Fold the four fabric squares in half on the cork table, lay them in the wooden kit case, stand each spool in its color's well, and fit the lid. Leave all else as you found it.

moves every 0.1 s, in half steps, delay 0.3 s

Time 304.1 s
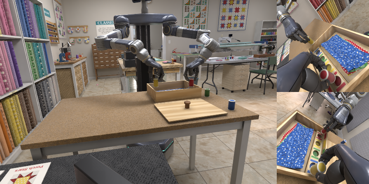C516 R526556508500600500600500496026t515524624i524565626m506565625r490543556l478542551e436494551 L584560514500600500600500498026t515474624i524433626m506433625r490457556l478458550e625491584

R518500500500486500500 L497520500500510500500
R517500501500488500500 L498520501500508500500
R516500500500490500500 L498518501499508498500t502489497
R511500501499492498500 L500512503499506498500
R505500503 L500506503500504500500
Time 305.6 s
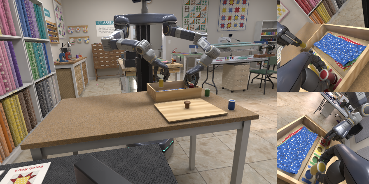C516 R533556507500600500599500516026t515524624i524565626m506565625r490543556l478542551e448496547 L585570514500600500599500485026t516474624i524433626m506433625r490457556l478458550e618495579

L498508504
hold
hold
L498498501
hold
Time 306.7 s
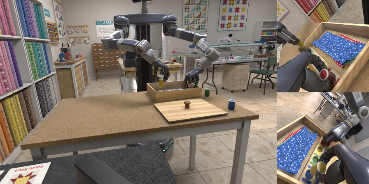C516 R533556507500600500599500516026t515524624i524565626m506565625r490543556l478542551e448496547 L584573514500600500599500484026t516474624i524433626m506433625r490457556l478458550e616498578

Lt500503500i500496500m500496500
hold
Li500497500r500501502l500501501
Lr500502506l501502505
Lr500501505l500501504
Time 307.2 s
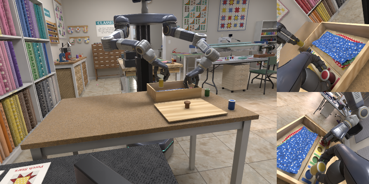C516 R533556507500600500599500516026t515524624i524565626m506565625r490543556l478542551e448496547 L584574514500600500599500484032t515477624i524430626m506430625r490457556l478458550e616498578

Li500500499r500501503l501502504
Li500501500r500500502l500501504
Ri499492498m501497499 Lr500500502l501501504
Lr500500502
L500496503m500499500r500500502
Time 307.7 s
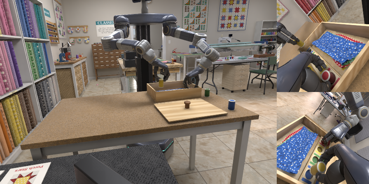C516 R533556507500600500599500516026t515524624i524565626m506565625r490543556l478542551e448496547 L584573514500600500599500484036t515478625i524427626m506428625r490459561l478460555e616498578

L500488503500498500500r500500502l500500501
L500482503500496500500t500501500i500499500r500500502
R500500503 L497480503500494500500
R503500503 L500478503500494500500e508484501
L500476503500494500500
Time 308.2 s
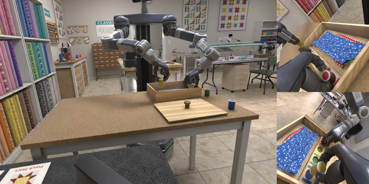C516 R533556507500600500599500516026t515524624i524565626m507565625r490543556l478542551e448496547 L585573514500600500599500485036t515478625i524428626m506427626r490459564l479461559e617497578

R503498503 L500476503500494500500t500501500i500499500m500499500
R503500503 L500478503500494500500
R505500503e507494496 L501482502500492500500t500502500m500499500
R505500503 L500488503500488500500m500499500
R508500504 L503492503500482500500t500502500i500498500m500498500
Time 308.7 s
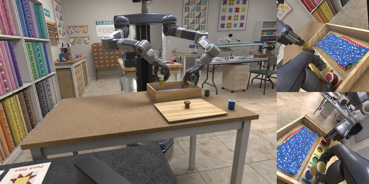C516 R534556507500600500599500516026t515524624i524565626m507565625r490543556l478542551e448496547 L585567514500600500600500490037t515479625i524427626m506427626r490459566l479461559e620494580

R511500504 L510496502500474500500
R515500506 L518498500498468501500t500502500m500498500
R525502505 L527498501498464501500e526498531
R536502506 L531496500500464500500t500502500i500498500m500499500
R545504507 L536496499499464498500
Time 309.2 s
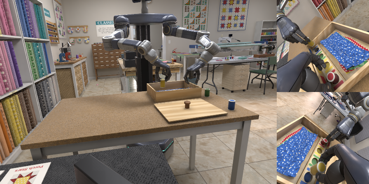C516 R536557507500600500599500516026t515524624i524565626m507565625r490543556l478542551e450495546 L586564514500600500600500506042t515482624i524425626m506425626r490459566l479461559e625493585

R551506507 L540498498499462498500t500502500m500498500
R555506509 L541498499500462500500
R557506509e557498496 L540498498500464500500t500502500i500498500m500498500
R556506510e556494498 L537498497500464500500
R551506507 L533498498500464500500t500502500m500498500e514488520
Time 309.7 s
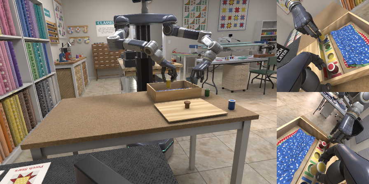C516 R546558508500600500599500516026t515524624i524565626m507565625r490543556l478542551e459496545 L594564513500600500593500536045t515484624i524423626m507423626r490459566l479461559e632493594

R545508507 L528498500500464500500
R536508506 L521496500499468498500i500499500
R525508505 L514498501499472498500
R517510504 L508502501500476500500
R508512504t502511498 L507508502500480500500
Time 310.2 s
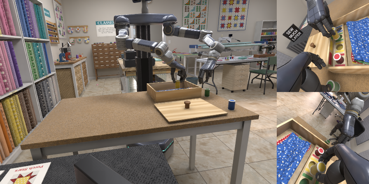C516 R561560510500600500599500516026t515524624i524565626m507565625r490543556l478542551e473496544 L605564512500600500575500566050t515486624i524421626m507420626r490459566l479461559e637491601

R504512505 L506510500500482500500
R503512503 L504512502500484500500
R503512503 L503514503499486498500e499496493
R500514503 L501514502499486498500e499496496
R500514503 L501512502500488500500e498498494
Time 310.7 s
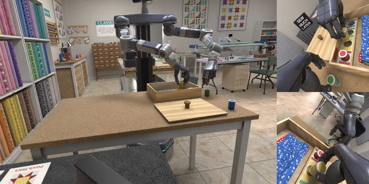C516 R567564510500600500599500516026t515524624i524565626m507565625r490543556l478542551e479497546 L609565512500600500558500582052t515486624i524420626m507420626r490459566l479461559e638489604

R500512503 L498512501500490500500
R497508503 L498510501500492500500
R497504503 L497504503500496500500
hold
hold
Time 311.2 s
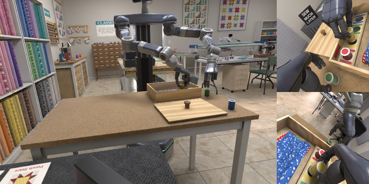C516 R568568510500600500599500516026t515524624i524565626m507565625r490543556l478542551e481499547 L610570512500600500546500589052t515486624i524420626m507420626r490459566l479461559e639488604

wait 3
R497496503
R495496504
hold
hold
R498500501 L498502501m500501500
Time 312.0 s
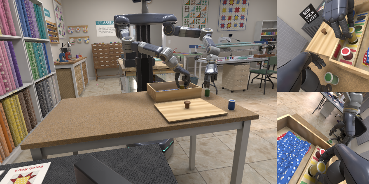C516 R568569510500600500599500516026t515524624i524565626m507565625r490543556l478542551e482499547 L610571512500600500544500590052t515486624i524420626m507420626r490459566l479461559e638488604

R500504500 L498508501t500499500i500501500
R500508503 L498510501
R498512504 L500512503m500501500
R497514503 L500514503t500494499i500503499m500503499l500500499
R497516503 L497514503t500498500i500502500m500502500l501500500
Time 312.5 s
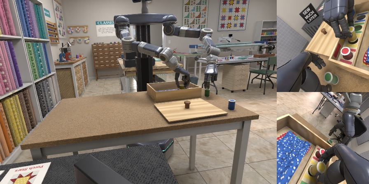C516 R568569510500600500599500516026t515524624i524565626m507565625r490543556l478542551e482500547 L610572512500600500544500590051t515486624i524420626m507420626r490459566l479461559e638489604

R497516503 L497514503t500496500i500503500m500503500
R497514503 L498514501t500501500i500500501m499500500l500500501
R498510501 L498512501t500500501i500501500m500501500
R498504501 L497508503t500501500
R497500503
